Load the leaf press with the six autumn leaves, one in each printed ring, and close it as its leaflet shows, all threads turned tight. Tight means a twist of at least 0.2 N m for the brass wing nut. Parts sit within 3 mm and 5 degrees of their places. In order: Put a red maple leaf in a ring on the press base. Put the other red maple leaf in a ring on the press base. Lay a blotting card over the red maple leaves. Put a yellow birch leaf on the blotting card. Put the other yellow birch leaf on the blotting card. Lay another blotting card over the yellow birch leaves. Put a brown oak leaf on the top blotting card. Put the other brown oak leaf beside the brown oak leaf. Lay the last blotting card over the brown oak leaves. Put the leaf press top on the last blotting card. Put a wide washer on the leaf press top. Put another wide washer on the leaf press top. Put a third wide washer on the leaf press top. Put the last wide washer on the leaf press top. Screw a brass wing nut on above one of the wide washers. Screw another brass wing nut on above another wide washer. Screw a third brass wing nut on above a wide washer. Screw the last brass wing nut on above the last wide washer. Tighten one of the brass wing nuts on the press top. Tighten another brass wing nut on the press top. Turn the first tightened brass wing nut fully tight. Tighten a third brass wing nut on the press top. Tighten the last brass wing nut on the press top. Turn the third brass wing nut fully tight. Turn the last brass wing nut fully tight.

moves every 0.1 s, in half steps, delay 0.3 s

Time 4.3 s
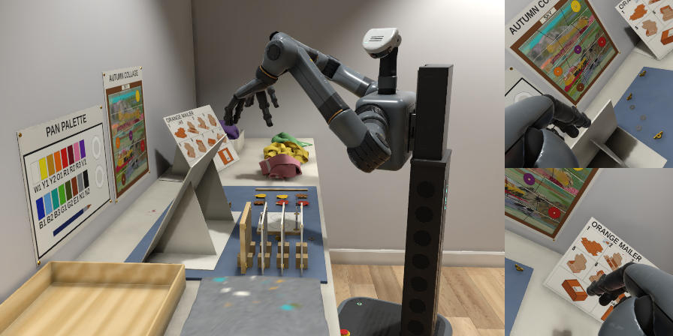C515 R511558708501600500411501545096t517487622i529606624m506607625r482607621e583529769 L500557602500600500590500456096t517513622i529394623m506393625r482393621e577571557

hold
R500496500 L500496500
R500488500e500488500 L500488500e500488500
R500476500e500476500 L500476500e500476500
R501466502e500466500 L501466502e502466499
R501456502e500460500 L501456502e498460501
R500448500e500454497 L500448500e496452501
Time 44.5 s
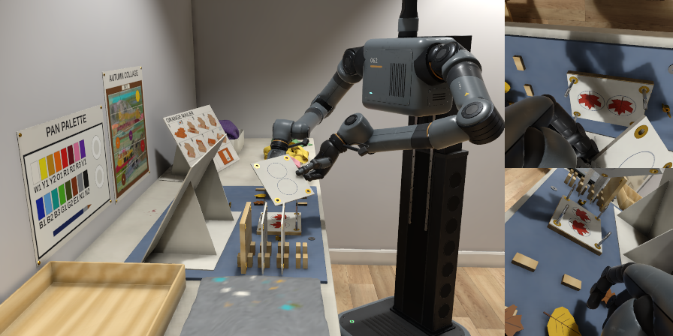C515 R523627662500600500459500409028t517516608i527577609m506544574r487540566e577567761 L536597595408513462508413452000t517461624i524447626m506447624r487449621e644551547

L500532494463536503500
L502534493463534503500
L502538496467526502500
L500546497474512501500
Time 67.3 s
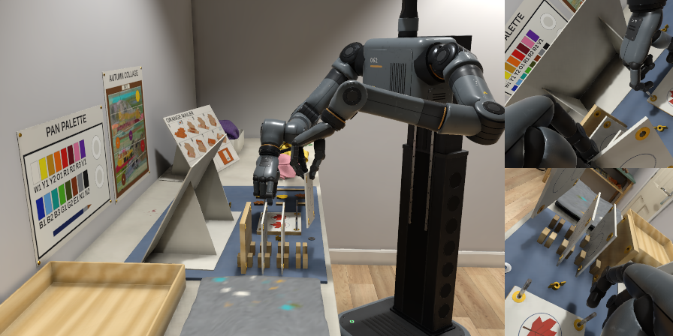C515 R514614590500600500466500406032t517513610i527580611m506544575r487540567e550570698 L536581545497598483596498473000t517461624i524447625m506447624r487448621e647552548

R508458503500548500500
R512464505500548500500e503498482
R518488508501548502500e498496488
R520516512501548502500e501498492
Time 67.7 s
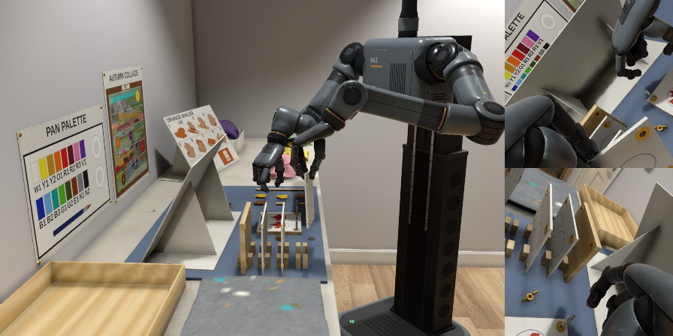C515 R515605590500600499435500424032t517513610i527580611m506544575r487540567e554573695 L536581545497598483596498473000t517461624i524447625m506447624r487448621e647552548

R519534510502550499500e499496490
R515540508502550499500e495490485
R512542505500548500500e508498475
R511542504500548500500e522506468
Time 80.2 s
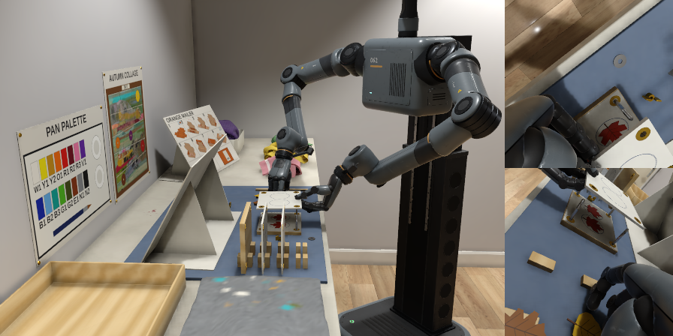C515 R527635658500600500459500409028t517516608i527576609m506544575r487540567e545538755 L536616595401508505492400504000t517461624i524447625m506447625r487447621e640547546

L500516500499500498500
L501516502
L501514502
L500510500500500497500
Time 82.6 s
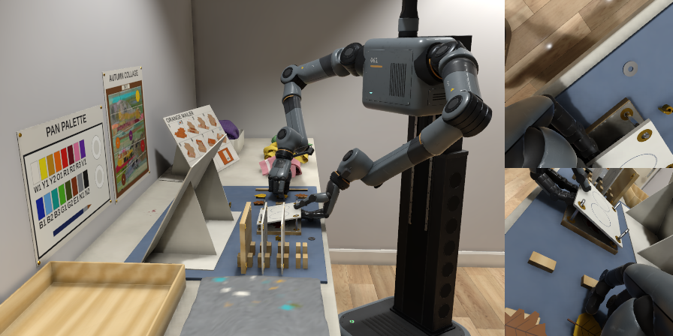C515 R527635658500600500459500409020t517521608i526570609m506544575r487540567e545538755 L536624596402520507480402506003t517464624i524446626m506445625r487445621e634547547

Rt500501500i500499500 Li500499499r500498500
hold
Rm500500499
L500500500502500499500
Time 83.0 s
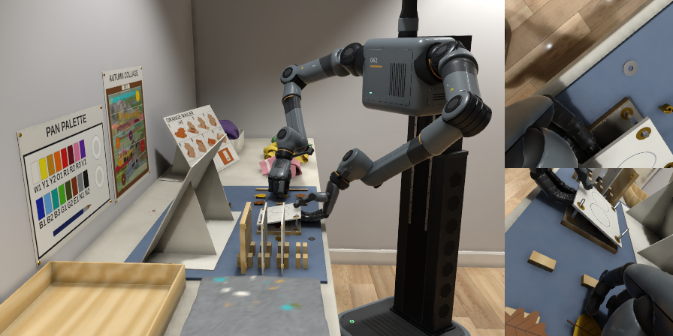C515 R527635658500600500459500409021t517519607i526569609m506544573r487540565e545538755 L536624596402520507480402506014t517468624i525437625m506439625r486439621e634547547

L497498500499500490500
L496496501497500479500
L494498502498500473500
L495500504498502470500
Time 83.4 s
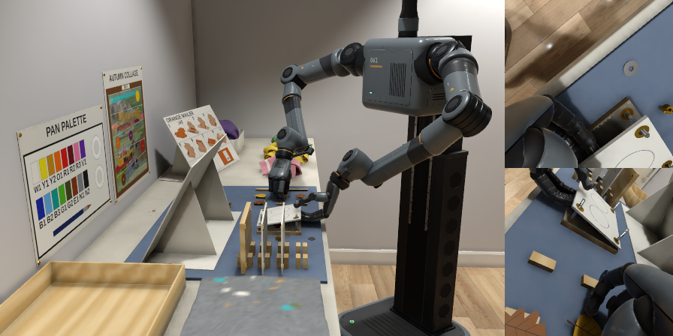C515 R527635658500600500459500409020t517520608i526569609m506544572r487540565e545538755 L536624596403521507479402505013t517468623i525439625m506439625r486439621e633545547

L498502501497500471500
L501500502496500474500
L504500502499500477500
L508500501499500480500
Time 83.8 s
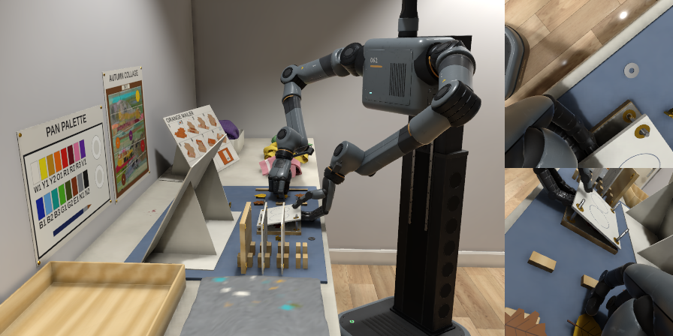C515 R527635658500600500459500409020t517520608i526569609m506544572r487540565e545538755 L535624596408540507461408508013t517468623i525439625m506439625r486439621e623537547

L510502499499500483500
L512502498497500484500
L512506498498500486500
L513508500499500490500
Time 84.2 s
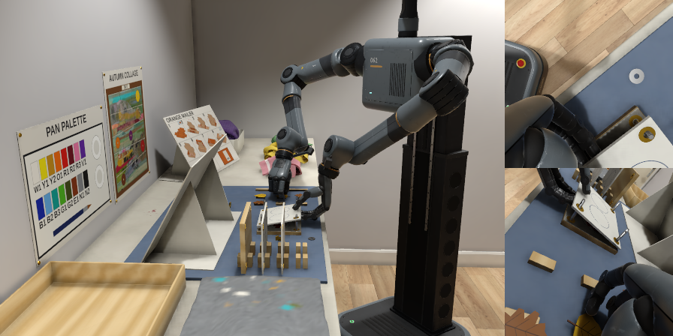C515 R527635658500600500459500409020t517520608i526569609m506544572r487540565e545538755 L537625596416554506447416509013t517468623i525439625m506439625r486439621e618531548

L517492499500500494500
R500498500 L524466498
L525438495501498502500
L519422494502494506500
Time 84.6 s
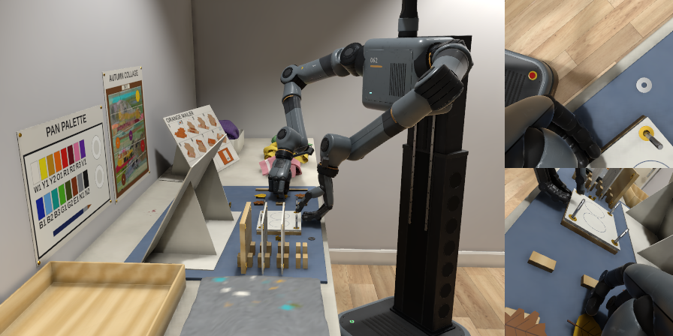C515 R527635658500600500459500409020t517520608i526569609m506544572r487540565e545538755 L540626595421561505440421510013t517468623i525439625m506439625r486439621e617529548

R500498500i500498500 L508436488510482515500
L499460483519468526500
Rt500501500 L493476480523462530500
R502498499 L493480480524462532500
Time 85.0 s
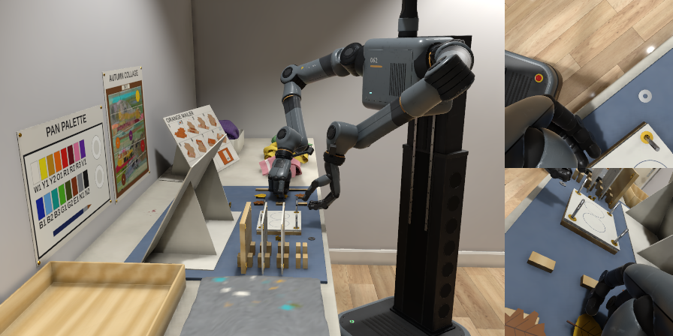C515 R527635658500600500459500409019t517520608i526568609m506544572r487540565e545538755 L545613594419559504442419506013t517468623i525439625m506439625r486439621e625522544

Rt500501500 L492482481523464533500
R500496500t500501500i500499500 L492484481523464533500
R500486500t500505500i499495500m500500503r500500502 L492484481523462533500
R500476497t500505500 L492482481524462532500
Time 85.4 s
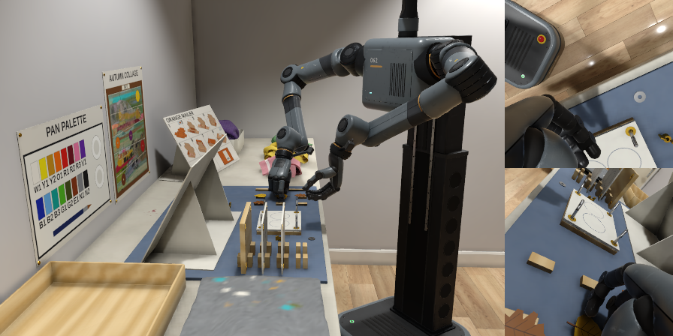C515 R527635658500600500459500409018t517521608i526567609m506544572r487540565e545538755 L543607590410543491459411481013t517468623i525439625m506439625r486439621e634525541

R498460476500496500500t500505500i499495500m500500502 L489482478526462530500
R496448449500494500500t500504500i499495500 L487482472526460525500
R494454431500494500500i500495500 L485482470529464515500
R497476453t500503500i500495500 L492490481518478506500
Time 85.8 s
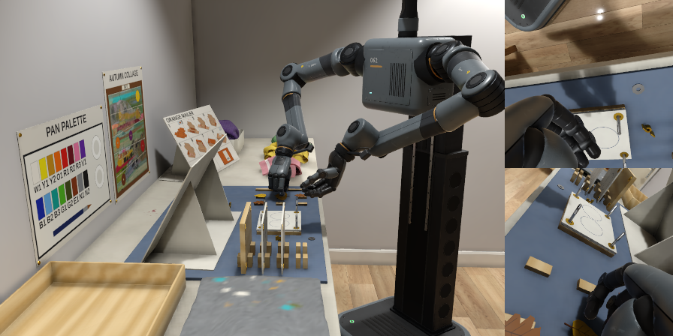C515 R527631657500600500459500409011t517525608i525562609m506544575r487540566e544535755 L541602585408523468493411455013t517468623i525439625m506439625r486439621e646537542

R499494483501498502500t500503500i500495500
Rt500504500i500495500
Rt500504500i500495500 L500498503
Rt500505500i500496500
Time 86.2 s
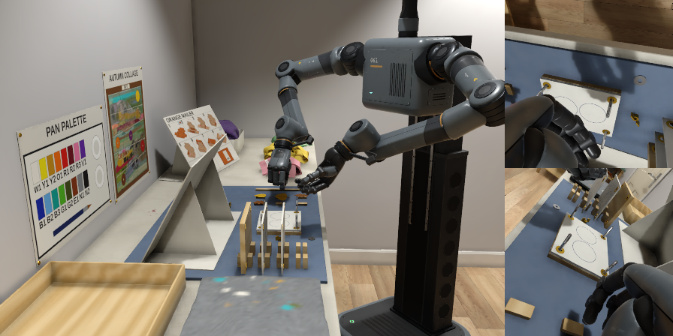C515 R526623647500600500463500407005t517529608i525557609m506544575r487540566e539533749 L538599580414521453512419443013t517468623i525439625m506439625r486439621e648539543

Rt500505500
Rt500505500
Rt500505500 L502504506494506500500
Rt500505500 L506506510490512501500
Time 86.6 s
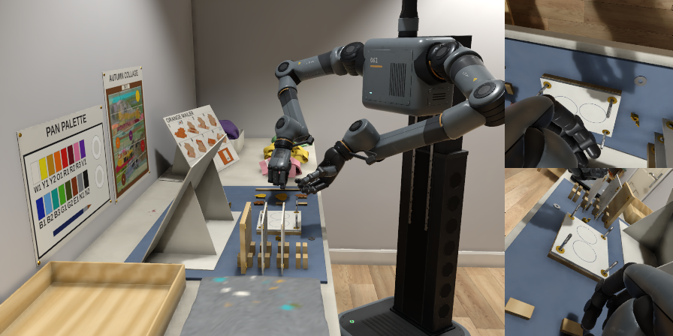C515 R526623647500600500463500407000t517534608i524551609m506544575r487540566e539533749 L538599580414521453512419443013t517468623i525439625m506439625r486439621e648540543

Rt500500499i500499499 L499498496504496502500
Rt500501499m500500499r500500499 L489488472524474503500
Rm500500498 L482482460534462500500
L481480456537460497500
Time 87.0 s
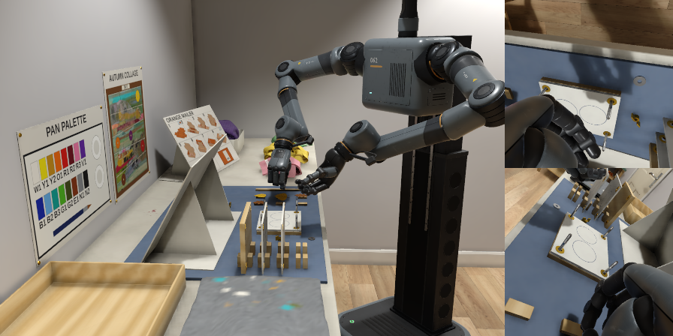C515 R526623647500600500463500407000t517539608i524551610m506544575r487540566e539533749 L539600581412519456510417445013t517468623i525439625m506439625r486439621e648540543

Rr500500499 L479478454539462496500
Rm500500499 L481478453540462497500
L481478453539462496500
L480478452539460496500
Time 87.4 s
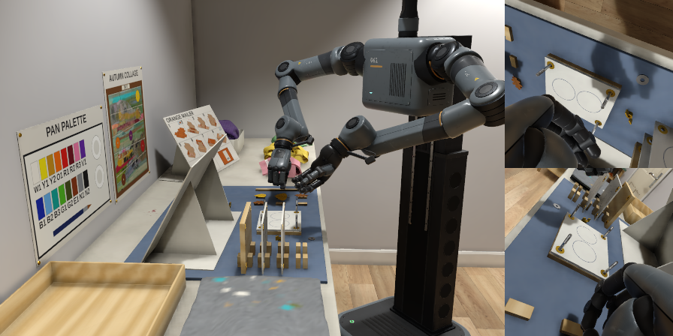C515 R526623647500600500463500407000t517538608i524551609m506544573r487540566e539533749 L536597572427533440526433431013t517468623i525439625m506439625r486439621e648538542

L478478450537460497500
L480478452537462497500
L480478452539462496500
L480478452539462496500
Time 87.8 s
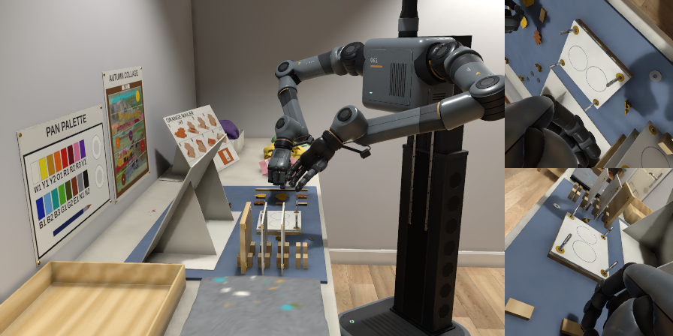C515 R526623647500600500463500407000t517538608i524551609m506544572r487540565e539533749 L532593561447553434546453425013t517468623i525439625m506439625r486439621e646535542

L479482454537462497500
L482488457539462496500
L483496465539462496500
L482500470537462497500
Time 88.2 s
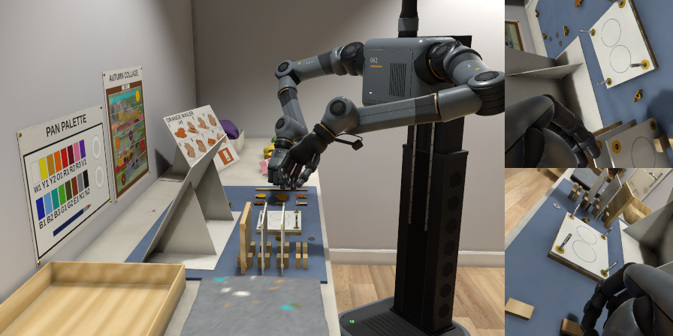C515 R526623647500600500463500407000t517538608i524551609m506544572r487540565e539533749 L528589551467572440566472430013t517468623i525439625m506439625r486439621e643533541

L482506473537462497500
L484508475537462497500
L484508475539462496500e478506505
L485508476539462496500e478504505
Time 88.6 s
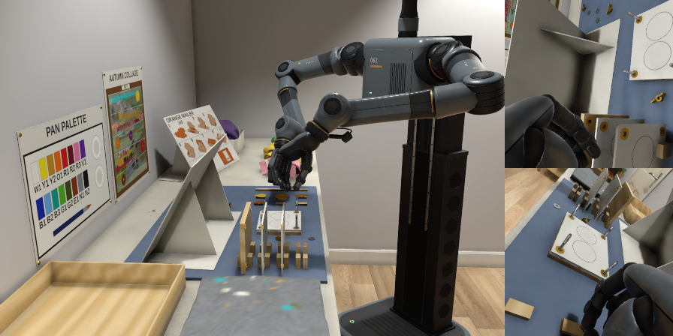C515 R526623647500600500463500407000t517538608i524551609m506544572r487540565e539533749 L525589544484588456584488447013t517468623i525439625m506439625r486439621e639534542

L485508476537462497500
L486512478534464497500
L489510481529470497500
L491506487523478499500
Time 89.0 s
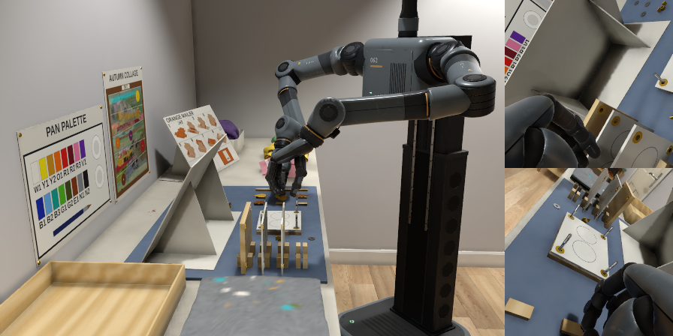C515 R526623647500600500463500407000t517538608i524551609m506544572r487540565e539533749 L522591540495597477594497467013t517468623i525439625m506439625r486439621e635535543

L496502493511488501500
L500500497503496500500
hold
hold
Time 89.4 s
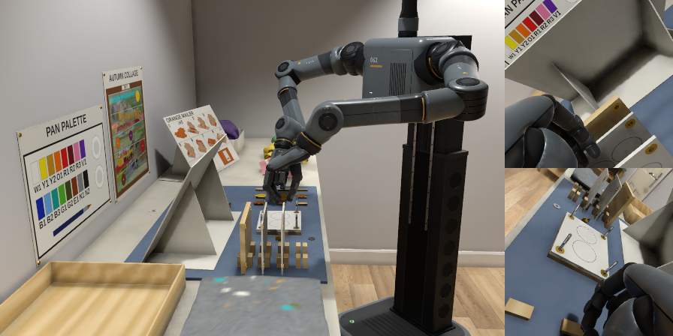C515 R526623647500600500463500407000t517538608i524551609m506544572r487540565e539533749 L519593536500600500600500490013t517468623i525439625m506439625r486439621e632537545

R498506525500492500500
R495516549500484500500t500496501i500505501
R493530559499480498500t500487502i502517501m500500502r500500501
R494540552499480498500t500479500i502523500r500500502
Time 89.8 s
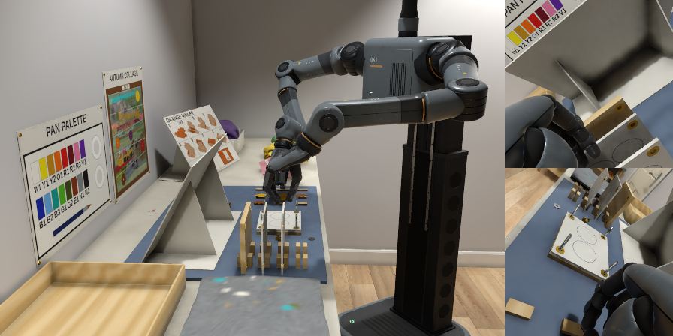C515 R526623647500600500463500407000t517538608i524551609m506544572r487540565e539533749 L519593536500600500600500491013t517468623i525439625m506439625r486439621e632537544

R496540532500486500500t500481499i502521499m500500502
R499536511t500488500
R500532500t500495500
R500528500t500498500
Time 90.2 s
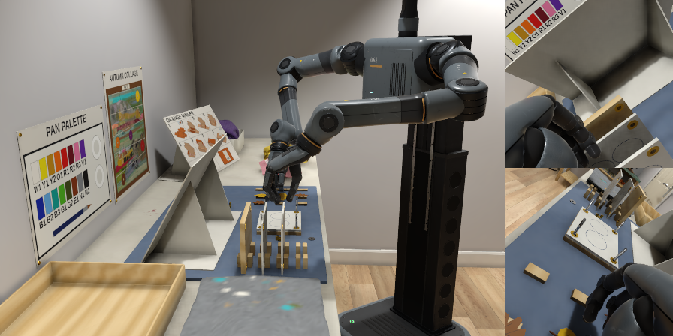C515 R525630659500600500477500403016t517523609i526569610m506544574r487540566e542530754 L520593536500600500600500491013t517468623i525439625m506439625r486439621e632537544

R501516510
R503506513
hold
R501498502
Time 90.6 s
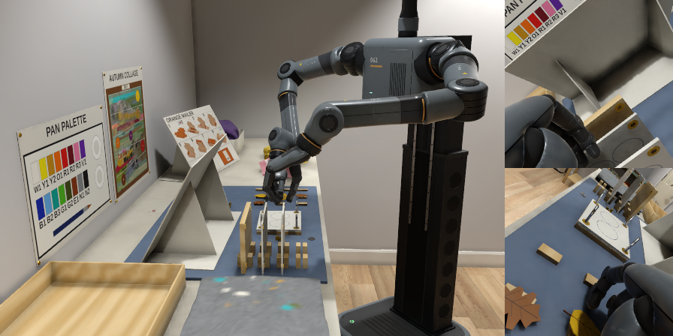C515 R525637659500600500478500403028t517516608i527577609m506544575r487540567e543535753 L519593536500600500600500491013t517468623i525439625m506439625r486439621e632537544

R499484498
R499468496
R500460497
R502462499
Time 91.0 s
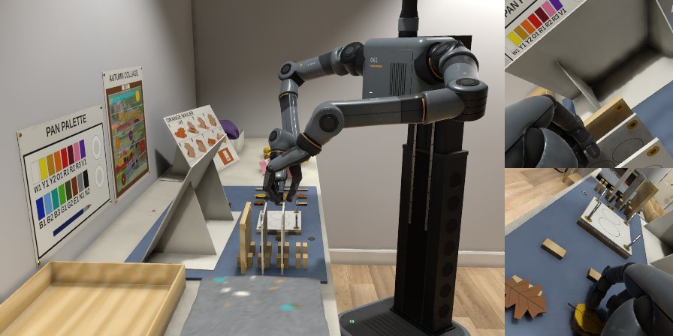C515 R525637661500600500478500403029t517516608i527577609m506544575r487540567e543534754 L520593536500600500600500491013t517468623i525439625m506439625r486439621e632537544

R500476500
R500492500
hold
hold
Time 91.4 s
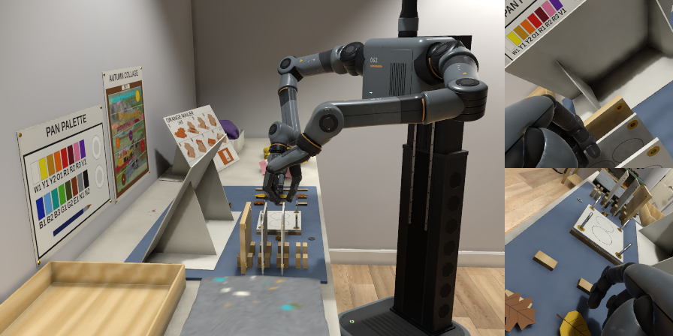C515 R525629660500600500478500403029t517515608i527577609m506544575r487540567e542528755 L520593536500600500600500491013t517468623i525439625m506439625r486439621e632537544

R503506497500506500500t500501500 L500500500
R508514494500512500500i500499500m500500499r500500499
R508520491500516500500i500500501m500500501r500501500
R506522492500516500500i500499500r500501500
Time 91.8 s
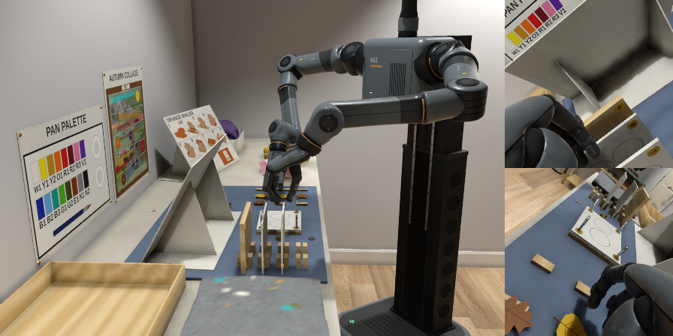C515 R525629660500600500478500403029t517515608i527577609m506544575r487540567e542528755 L519593536500600500600500491013t517468623i525439625m506439625r486439621e632537544

R503524497500510500500m500500501r500500501
R502522499
R502512499
hold
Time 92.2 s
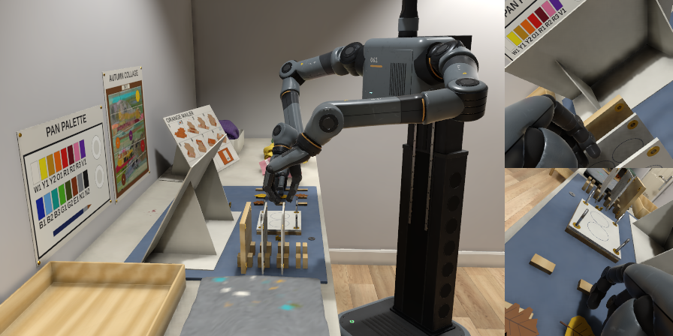C515 R527633659500600500467500406028t517516608i527577609m506544575r487541567e545536756 L519593536500600500600500491013t517468623i525439625m506439625r486439621e632537545

hold
Rt500503499i500497500
Rt500506499i499495500
R500502500
Ri499495500
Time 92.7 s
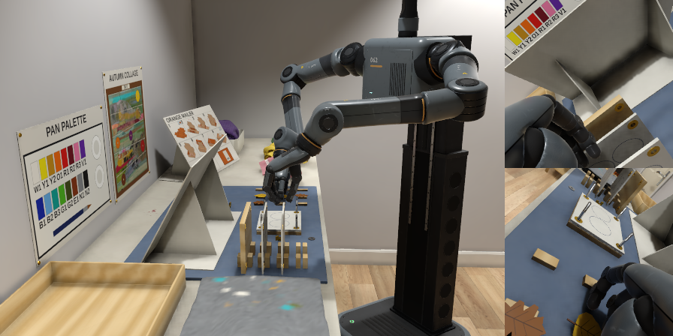C515 R527635658500600500466500406027t517517608i527576609m506544575r487540567e545537755 L519593536500600500600500491013t517468623i525439625m506439625r486439621e632537545

Rt500502500i499495500
Rt500497500i500499500m500500499r500500499
Ri500501500m500500498r500500498
hold
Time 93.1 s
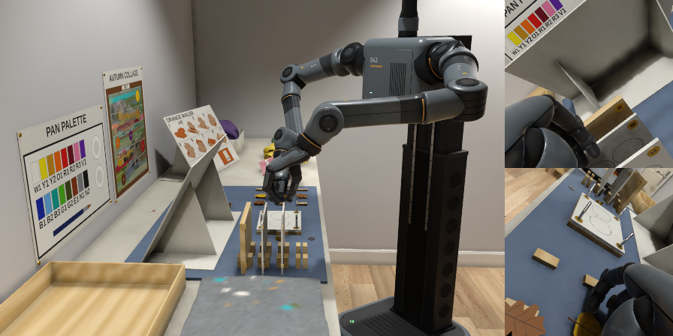C515 R527635658500600500466500406019t517521607i526570609m506544575r487540567e545538755 L519593536500600500600500491013t517468623i525439625m506439625r486439621e632537545

Rt501501500i500499500m500500498
Rr500500499
Rt500501500i500498500m500500502r500500501
R500498500m500500502
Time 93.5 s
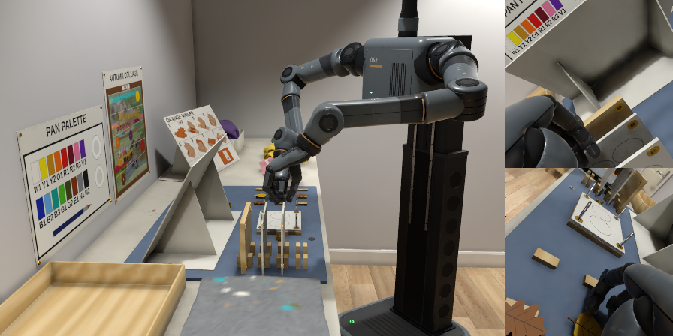C515 R527636658500600500466500406022t517519607i526571609m506544574r487540565e545538755 L519593536500600500600500491013t517468623i525439625m506439625r486439621e632537545

Rm500500501
Rt500501500m500500499r500500499
Rm500500498
R500498500
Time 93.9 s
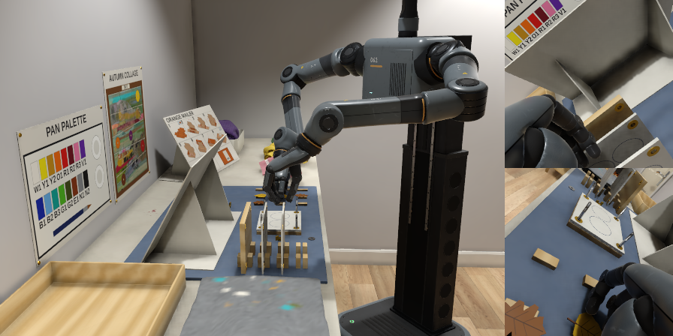C515 R527635658500600500466500406020t517520607i526569609m506544575r487540566e545538755 L519593536500600500600500491013t517468623i525439625m506439625r486439621e632537545

Rr500500499
R500498500t500501500i500499500
hold
R500498500
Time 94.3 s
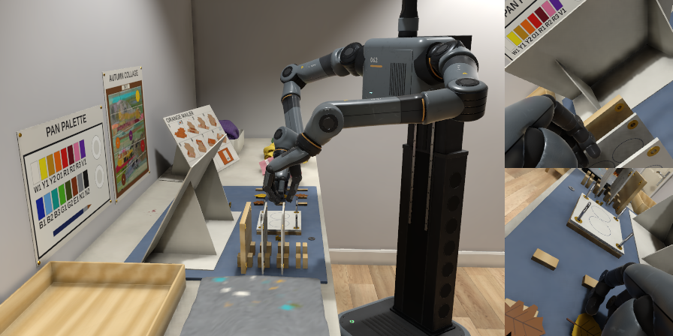C515 R527635658500600500466500406019t517521607i526569609m506544573r487540565e545537755 L519593536500600500600500491013t517468623i525439625m506439625r486439621e632537545

R500496500t500501500i500499500
R501486502
R500476497i500499500
R498460476t500501500i500499500
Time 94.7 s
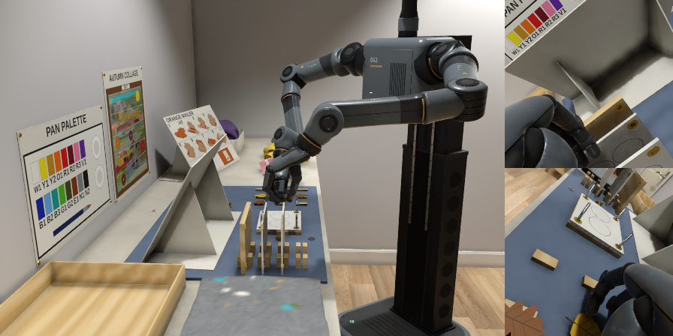C515 R527635658500600500466500406018t517522607i526569609m506544573r487540564e545537755 L519593536500600500600500491013t517468623i525439625m506439625r486439621e632537545

R496448449500496500500t500502500i500498500m500500502r500500502
R495448420500494500500t500505500i500495500e456478448
R491456403500494500500t500505500i500495500
R490466393500492500500t500504500i500495500
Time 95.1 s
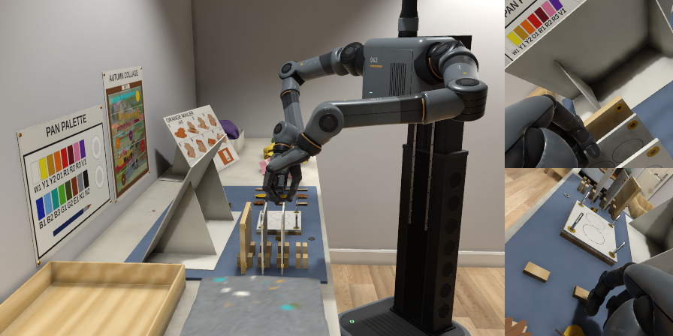C515 R526627653500600500467500405016t517523607i526567609m506544573r487540565e542533753 L519593536500600500600500491013t517468623i525439625m506439625r486439621e632537545

R490474390500492500500t500503500i500495500
R495484423i500495500
R498494470t500503500i500495500
Rt500503500i500495500
